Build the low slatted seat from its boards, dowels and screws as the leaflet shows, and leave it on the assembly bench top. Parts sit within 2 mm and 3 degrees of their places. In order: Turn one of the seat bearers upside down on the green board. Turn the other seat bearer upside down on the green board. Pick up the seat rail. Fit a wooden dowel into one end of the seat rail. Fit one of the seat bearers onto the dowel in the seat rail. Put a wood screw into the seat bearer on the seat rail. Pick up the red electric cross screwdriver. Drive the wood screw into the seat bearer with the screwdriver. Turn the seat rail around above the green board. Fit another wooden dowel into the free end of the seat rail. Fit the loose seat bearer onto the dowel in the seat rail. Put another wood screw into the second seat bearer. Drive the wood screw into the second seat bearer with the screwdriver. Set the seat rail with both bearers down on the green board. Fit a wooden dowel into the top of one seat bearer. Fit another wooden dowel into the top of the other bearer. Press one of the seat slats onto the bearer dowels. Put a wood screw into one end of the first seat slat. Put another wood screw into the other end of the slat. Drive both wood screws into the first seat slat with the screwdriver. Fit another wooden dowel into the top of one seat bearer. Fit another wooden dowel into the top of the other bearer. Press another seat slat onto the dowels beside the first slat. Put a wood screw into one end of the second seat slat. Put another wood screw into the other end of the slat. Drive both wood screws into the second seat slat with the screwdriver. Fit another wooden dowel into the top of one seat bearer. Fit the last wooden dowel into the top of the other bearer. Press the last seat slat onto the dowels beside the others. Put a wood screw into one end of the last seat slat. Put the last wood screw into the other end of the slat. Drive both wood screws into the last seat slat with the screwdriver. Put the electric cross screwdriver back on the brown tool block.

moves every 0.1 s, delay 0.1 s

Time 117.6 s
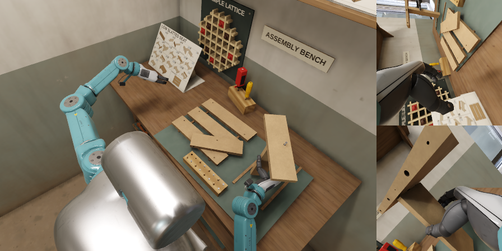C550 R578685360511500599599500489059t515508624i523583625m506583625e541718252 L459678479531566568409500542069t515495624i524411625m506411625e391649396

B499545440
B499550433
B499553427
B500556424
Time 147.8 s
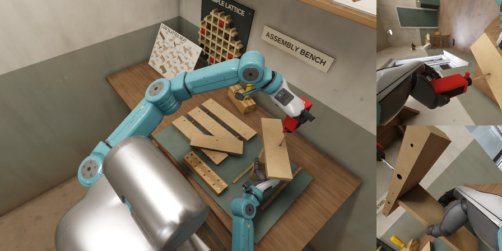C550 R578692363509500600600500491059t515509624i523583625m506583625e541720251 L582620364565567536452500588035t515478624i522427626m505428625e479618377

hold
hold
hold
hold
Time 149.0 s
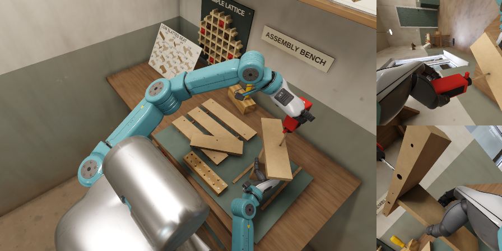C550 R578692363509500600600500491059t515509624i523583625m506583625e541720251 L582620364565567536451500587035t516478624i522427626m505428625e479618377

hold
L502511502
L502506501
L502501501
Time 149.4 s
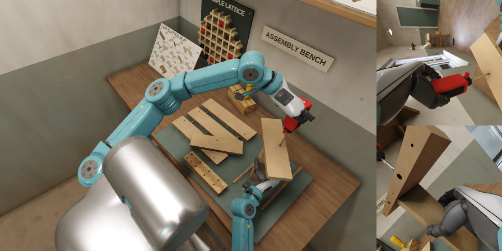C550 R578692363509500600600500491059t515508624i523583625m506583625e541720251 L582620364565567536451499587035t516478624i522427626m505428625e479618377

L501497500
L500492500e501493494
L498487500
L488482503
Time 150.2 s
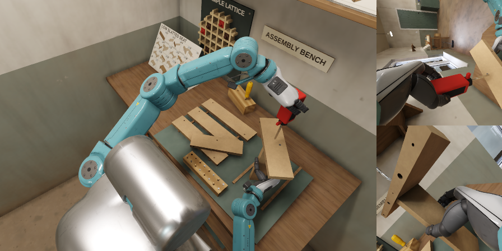C550 R578692363508500600600500492059t515508624i523583625m506583625e541720251 L573612366564568535453499588036t517479624i523428626m506428625e473613379

L442496514501499499500e447503528
L441502515e446507525
R500499500 L441506515500500499500
R500491500e506498502 L441509515500499499500
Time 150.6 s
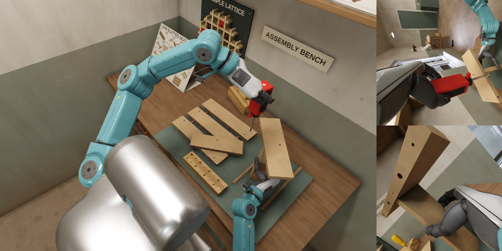C550 R578692363508500600600500492059t515508624i523583625m506583625e541720251 L550609372566566537452499588036t517479624i523428626m507428625e452615391

R500482500500501498500e509497505 L440511514
R500477500499503492500e507497507 L441512514500499500500
R499481499498506486500e508496506 L441512513
R499486499497509481500e510495505 L441513514500500499500
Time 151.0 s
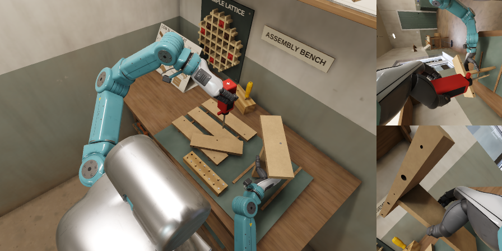C550 R578687363510501600599496491059t513508624i523583625m506583625e544719253 L525614378566564538450499587036t517479624i523428626m507428625e429622397

R500490499496510479500e506497505 L441514514
R500491500495510478500e502498505 L442514514500499500500
R500492500494510477500e501499505 L443513514500499500500
R500493499494510477500t507541491e503498504 L446511513500499499500
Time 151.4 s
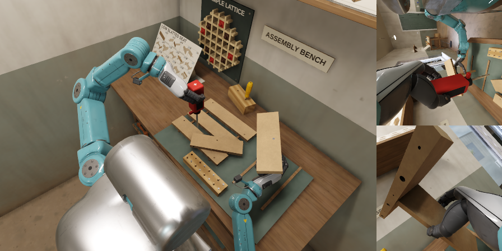C550 R579682363525502597590462477059t511508624i523582625m506583625e546717255 L498620385567563539449500586036t517479624i523428626m507428625e400635393

R501494499493510477500e506497503 L451509512
R501494499492510478500e508496503 L457507510
R501494499491510478500t509541491i499481497e504498502 L463505509500500500500
R501495499491509478500e503499501 L470504507
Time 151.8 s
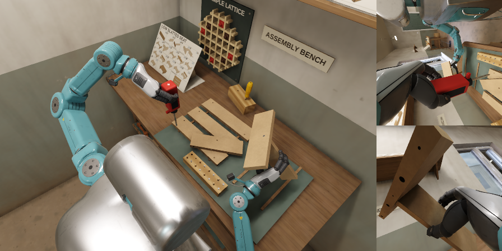C550 R579680362538502592571436472059t512508624i523582625m506583625e548716256 L480624389568562540449500586036t517479624i523428626m507428625e387640387

R501496500490509479500e507497499 L477502505
R501496500489508479500 L487501503
R501497499488508479500
R501497499487507480500
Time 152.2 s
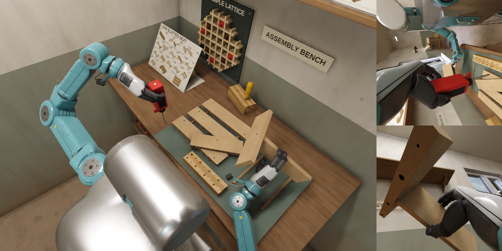C550 R580678362550501586543413476060t514508624i524582625m507582625e551715256 L471625391568562540449500586036t517479624i523428626m507428625e380643381

R501498499486507480500
R501498499486506480500
R501499499486506480500
R502500499485505480500
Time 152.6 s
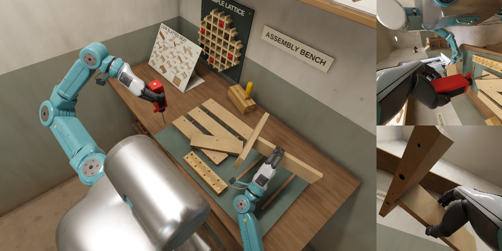C550 R581678362559501581513401492060t515508624i524582625m507582625e556713253 L471625391568562540449500586036t517479624i523428626m507428625e380642381

R502501499485505481500
R502501499484504481500
R501502499484503481500
R502503499484503481500
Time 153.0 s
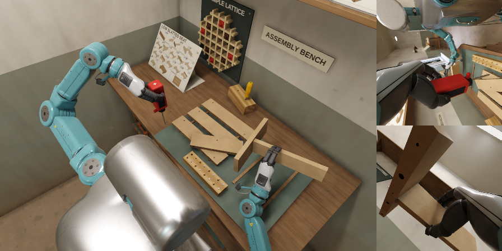C550 R582678361565501576484402515060t516508624i524582625m507582625e562710249 L471625391568562540449500586036t517479624i523428626m507428625e380642381

R502504499483502481500
R502505499483502481500
R502505498483501482500
R502506498483501482500
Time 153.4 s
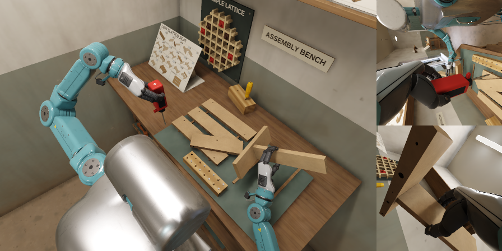C550 R583680361568500573459418539060t517507625i524582625m507582625e567706244 L471625391568562540449500586036t517479624i523428626m507428625e380642381

R502507499483500481500
R502509499483500481500e519481491
R502510499483500481500t502542490m499482495
R502513499483499481500
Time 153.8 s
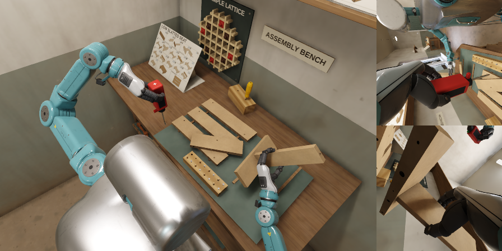C550 R584684361569500573440444557059t518507625i524582625m507582625e573701239 L471625391568562540449500586036t517479624i523428626m507428625e380642381

R502515499483499482500
R503516498484499482500
R502517498485499483500
R502520498487499486500t500542490
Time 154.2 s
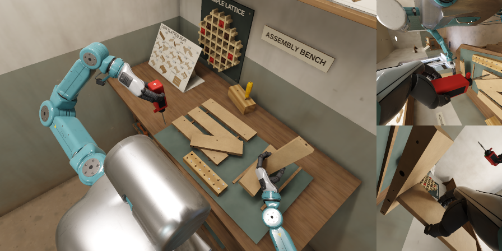C550 R585690360568499574428477566059t518508625i524582625m507582625e581690237 L471625391567562540449500586036t517479624i523428626m507428625e380642381

R502523499490500489500
R501525499494500493500
R500522500
R500513500499500500500
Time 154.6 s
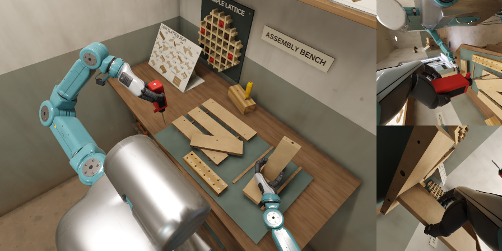C550 R585700360567498574426499567059t518508625i524582625m506582625e584686238 L471625391567562540449500586036t517479624i523428626m507428625e380642381

R499504500t499542490 L499499499501500499500
hold
R500499499
hold
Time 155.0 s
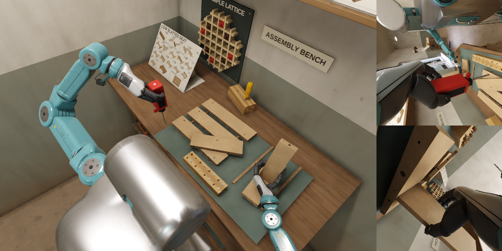C550 R585703360567499574426500567059t517508624i524582625m506582625e582689238 L471625391568561541449500586036t517479624i523428626m507428625e380643381

hold
hold
hold
Rt499541490
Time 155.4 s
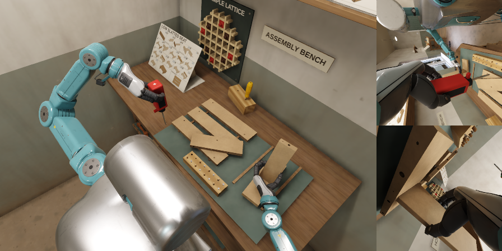C550 R585703360567499574426500567059t517508624i524582625m506582625e582689238 L471625391568561540449500586036t517479624i523428626m507428625e380643381

hold
hold
hold
hold
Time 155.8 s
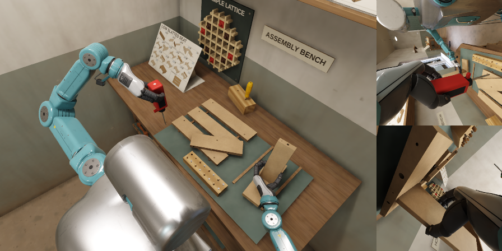C550 R585703360567499574426500567059t515508624i524582625m507583625e582689238 L471625391568561540449500586036t517479624i523428626m507428625e380643381

R498503500502502499500
R497508500503503498500
R497510500502503498500e492512502
R499508500e496506501
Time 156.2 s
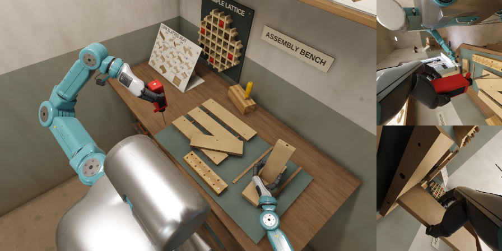C550 R585705360569497573427500569059t515508624i524582625m507583625e580692238 L471625391568561540449500586036t517479624i523428626m507428625e380643381

Re498503500
hold
hold
hold
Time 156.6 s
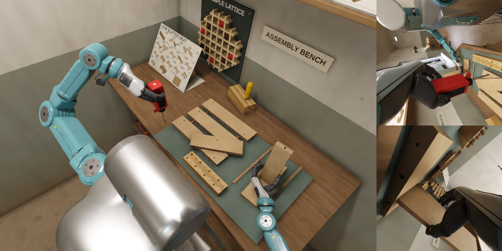C550 R585707360570496572428500570059t515508624i524582625m507583625e579693238 L471625391568561541449500586036t517479624i523428626m507428625e380643381

hold
R500500499t500522498i499490499m500490498
Rt499500500i500499500m500499500
Rt500499500i500501500m500501500
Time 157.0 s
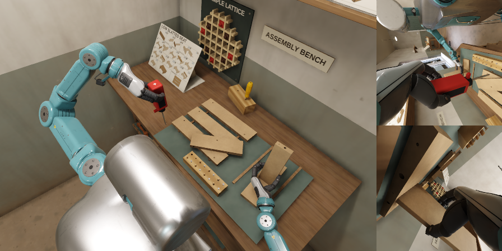C550 R585708360570496572428500570060t515508624i524583625m507583625e579694238 L471625391568561540449500586036t517479624i523428626m507428625e380643381

Rt499499500i500502500m500502500
R500500500t500499500i500502500m500502500
Rt500499500i500502500m500502500
Rt500493499i500507500m500507500
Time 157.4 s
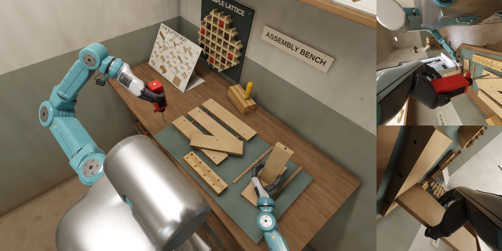C550 R585707360570495572428500570066t515505624i524585625m507585625e579694238 L471625391568561541449500586036t517479624i523428626m507428625e380643381

Rt500491499i500512500m500513500
Rt500493500i500509500m500509500
Rt500497501
Rt500500501
